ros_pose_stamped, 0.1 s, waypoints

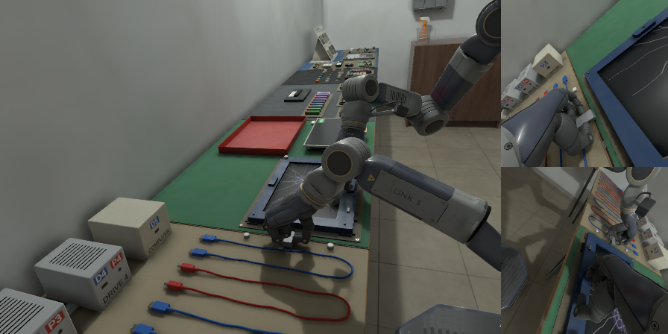R 396 -10 24, -2 -10 -99, 21 97 -10, 20, tips 17 23 107, 16 74 109, 6 44 75, -10 40 66, -21 39 60. L 509 218 -2, 0 0 -100, -100 0 0, 7, tips 17 -31 107, 19 -62 108, 7 -45 62, -10 -43 56, -22 -41 51. Base. Camera 355 759 444, 34 -84 -42, -94 -33 -10
right_pose: {position: {x: 0.3963, y: -0.0100, z: 0.0238}, orientation: {x: -0.105, y: -0.993, z: 0.051, w: 0.005}}
right_gripper: {position: 0.0202}
right_thumb: {thumb_x: 0.0166, thumb_y: 0.0235, thumb_z: 0.1066}
right_index: {index_x: 0.0163, index_y: 0.0738, index_z: 0.1085}
right_middle: {middle_x: 0.0062, middle_y: 0.0436, middle_z: 0.0745}
right_ring: {ring_x: -0.0098, ring_y: 0.0404, ring_z: 0.0664}
right_little: {little_x: -0.0214, little_y: 0.0389, little_z: 0.0598}
left_pose: {position: {x: 0.5087, y: 0.2183, z: -0.0018}, orientation: {x: 0.706, y: -0.708, z: 0.002, w: 0.001}}
left_gripper: {position: 0.0073}
left_thumb: {thumb_x: 0.0174, thumb_y: -0.0310, thumb_z: 0.1069}
left_index: {index_x: 0.0188, index_y: -0.0615, index_z: 0.1081}
left_middle: {middle_x: 0.0066, middle_y: -0.0452, middle_z: 0.0623}
left_ring: {ring_x: -0.0100, ring_y: -0.0431, ring_z: 0.0558}
left_little: {little_x: -0.0217, little_y: -0.0413, little_z: 0.0511}
base: {forward: 0.0000, left: 0.0000, turn_left: 0.000}

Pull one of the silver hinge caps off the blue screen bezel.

right_pose: {position: {x: 0.3960, y: -0.0100, z: 0.0224}, orientation: {x: -0.107, y: -0.993, z: 0.053, w: 0.006}}
right_gripper: {position: 0.0203}
right_thumb: {thumb_x: 0.0166, thumb_y: 0.0228, thumb_z: 0.1067}
right_index: {index_x: 0.0163, index_y: 0.0716, index_z: 0.1082}
right_middle: {middle_x: 0.0059, middle_y: 0.0437, middle_z: 0.0741}
right_ring: {ring_x: -0.0099, ring_y: 0.0401, ring_z: 0.0660}
right_little: {little_x: -0.0209, little_y: 0.0388, little_z: 0.0591}
left_pose: {position: {x: 0.5089, y: 0.2183, z: -0.0063}, orientation: {x: 0.702, y: -0.712, z: 0.002, w: -0.001}}
left_gripper: {position: 0.0000}
left_thumb: {thumb_x: 0.0174, thumb_y: -0.0370, thumb_z: 0.1040}
left_index: {index_x: 0.0199, index_y: -0.0536, index_z: 0.1034}
left_middle: {middle_x: 0.0067, middle_y: -0.0444, middle_z: 0.0628}
left_ring: {ring_x: -0.0102, ring_y: -0.0434, ring_z: 0.0556}
left_little: {little_x: -0.0210, little_y: -0.0405, little_z: 0.0519}
base: {forward: -0.0004, left: -0.0001, turn_left: 0.000}
